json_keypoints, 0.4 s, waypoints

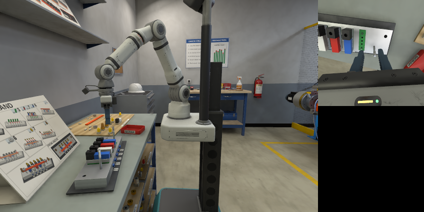R 402 361 145, 0 1 -100, 38 -93 -1, 33. Base. Camera 89 1102 347, 9 -98 -18, -100 -9 -2
{"arm": {"points": [402.4, 360.1, 264.5, 392.5, 385.5, 144.7, 412.3, 336.6, 144.3]}, "base": [0.0, 0.0, 0.000]}

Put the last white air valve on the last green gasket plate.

{"arm": {"points": [440.1, 201.1, 242.5, 420.0, 218.6, 122.6, 458.8, 183.3, 122.4]}, "base": [-0.1, 0.0, 0.000]}
